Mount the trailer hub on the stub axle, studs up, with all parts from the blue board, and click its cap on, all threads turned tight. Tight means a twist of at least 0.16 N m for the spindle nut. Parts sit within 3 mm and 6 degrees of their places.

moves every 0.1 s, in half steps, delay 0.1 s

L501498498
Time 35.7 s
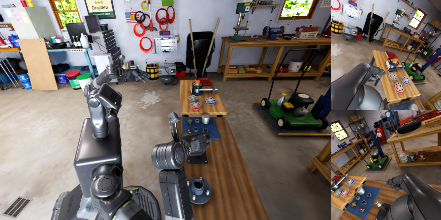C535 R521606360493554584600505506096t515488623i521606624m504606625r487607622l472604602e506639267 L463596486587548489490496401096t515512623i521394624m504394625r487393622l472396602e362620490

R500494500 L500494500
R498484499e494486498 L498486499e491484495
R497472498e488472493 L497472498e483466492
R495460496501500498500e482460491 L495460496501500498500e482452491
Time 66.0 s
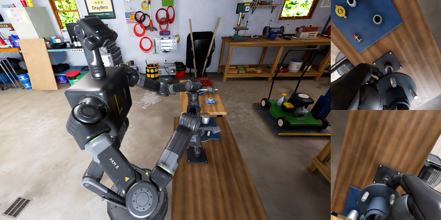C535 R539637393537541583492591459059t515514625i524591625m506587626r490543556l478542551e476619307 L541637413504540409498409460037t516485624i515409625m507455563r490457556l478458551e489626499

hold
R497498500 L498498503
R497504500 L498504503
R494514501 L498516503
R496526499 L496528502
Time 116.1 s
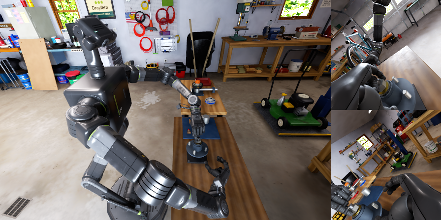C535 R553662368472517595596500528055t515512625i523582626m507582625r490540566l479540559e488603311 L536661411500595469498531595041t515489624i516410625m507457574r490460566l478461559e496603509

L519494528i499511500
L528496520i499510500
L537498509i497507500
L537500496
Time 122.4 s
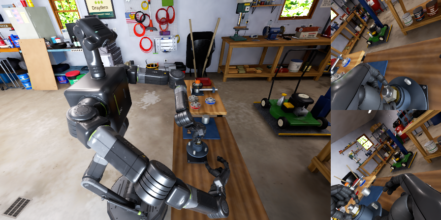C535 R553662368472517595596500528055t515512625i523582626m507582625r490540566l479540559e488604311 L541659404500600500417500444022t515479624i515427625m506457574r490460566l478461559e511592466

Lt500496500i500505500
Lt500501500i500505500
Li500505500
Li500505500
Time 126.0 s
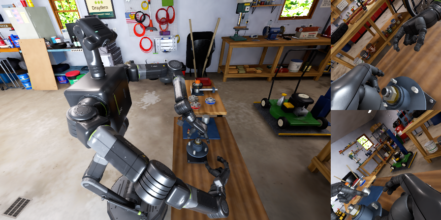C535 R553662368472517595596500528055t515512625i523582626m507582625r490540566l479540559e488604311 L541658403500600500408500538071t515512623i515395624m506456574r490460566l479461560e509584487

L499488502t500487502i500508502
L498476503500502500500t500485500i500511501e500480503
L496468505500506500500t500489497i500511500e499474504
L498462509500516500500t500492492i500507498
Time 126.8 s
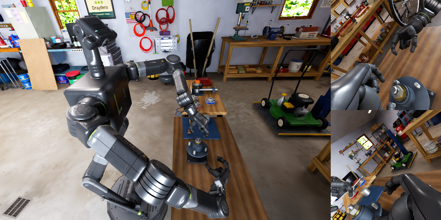C535 R553662368472517595596500528055t515512625i523582626m507582625r490540566l479540559e488604312 L541651407500600500420500560031t517485609i516421611m506456574r490460566l479461560e507577494

L495510542500564500500t501488499i501510499e484460530
L496514540500560500500t501493500
L497514536500554500500t499499499i500503499m500500499l500500499
L499516537498550499500t499507500i500502500m500501500l501500500e487544536
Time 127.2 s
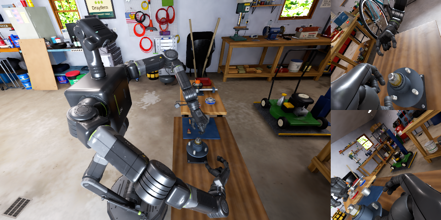C535 R553662368472517595596500528055t515512625i523582626m507582625r490540566l479540559e488604311 L540653415499600500452500588014t518473607i517432608m506456574r490460566l479461560e504571501

L495520539500554500500t500502500i501504500e481586544
L494526549500562500500t501498500m500500501e480604535
L493530553500570500500i500502500
L492534555498576499500t500496500
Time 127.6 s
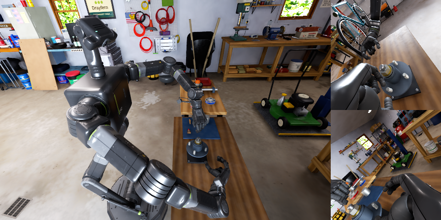C535 R553662368472517594596500528055t515512625i523582626m507582625r490540566l479540559e488604311 L540657423499600500489500599013t517474607i518435608m506457574r490460566l479461560e500584508

L493536553498578499500t500493498i501507497m500500498r500500499l500500499
L494538556500580500500t500499500i500501500m500500499r500500501l499500500
L494538556500578500500t500498499i500502499r499500500e513530467
L494540556500578500500t500501501i499497501m500500501r500500501e519518459
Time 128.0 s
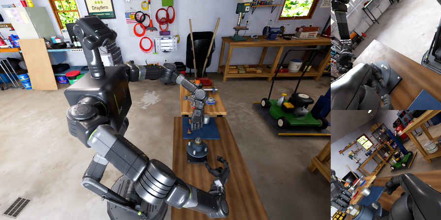C535 R553662368472517595596500528055t515512625i523582626m507582625r490540566l479540559e488604311 L539665434499600500541500591008t517470606i518438607m506457573r490460566l479461559e499595507

L494542556500580500500l501500500
L495540555501580498500l501500500
L495542555501580498500
L495542555501580498500
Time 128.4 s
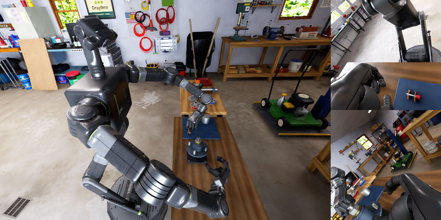C535 R553662368472517595596500528055t515512625i523582626m507582625r490540566l479540559e488603311 L538674445500600500582500557009t517470606i518436608m506457574r490460566l479461560e502599500

L494540549500576500500e513512454
L496536540501570498500e512508459
L498530532501560498500e510506465
L497520520501542498500
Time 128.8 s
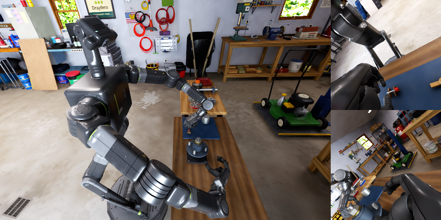C535 R553662368472517595596500528055t515512625i523582626m507582625r490540566l479540559e488603311 L537682454500600500599500510009t517470606i518436608m506457574r490460566l479461560e505602492

L497510513500526500500
L498504506500512500500
hold
L497498500
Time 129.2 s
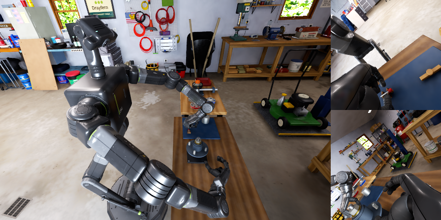C535 R553662368472517595596500528055t515512625i523582626m507582625r490540566l479540559e488603311 L537684456500600500600500494009t517470606i518436608m506457574r490460566l479461560e505603489

hold
hold
hold
L496502502
L492506501
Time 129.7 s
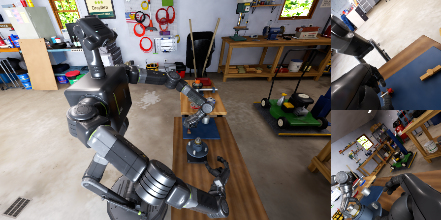C535 R553662368472517595596500528055t515512625i523582626m507582625r490540566l479540559e488603311 L537684456500600500600500494009t517470606i518436608m506457574r490460566l479461560e505603489

L487514500
L486520502500502500500
L489524501
L490524500
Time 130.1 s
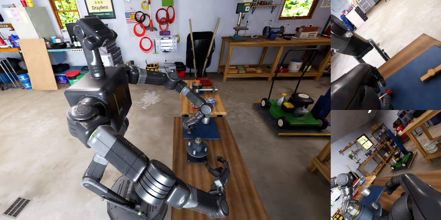C535 R553662368472517595596500528055t515512625i523582626m507582625r490540566l479540559e488603311 L535688456500600500600500493009t517470606i518436608m506457574r490460566l479461560e505604489

L494516501
L497508500
L499502502
hold
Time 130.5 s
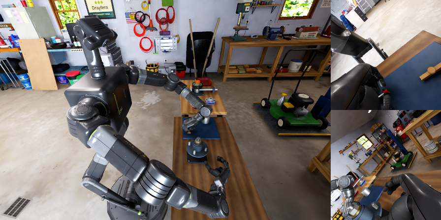C535 R553662368472517595596500528055t515512625i523582626m507582625r490540566l479540559e488603311 L534691456499600500600501493009t517470606i518436608m506457574r490460566l479461560e504606488

hold
Lt500497500i500502500
Lt500495500i500505500
Li501505500
Li501505500
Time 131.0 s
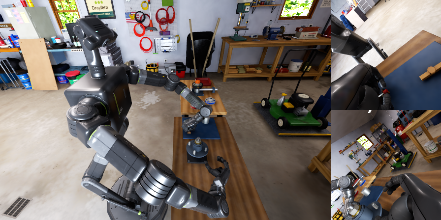C535 R553662368472517595596500528055t515512625i523582626m507582625r490540566l479540559e488603311 L534691456499600500600501493004t517467606i518439608m506457574r490460566l479461560e504606488

Li501505500
Lt500499500i500505500
Lt500498500i500505500
Lt500501499i500501499
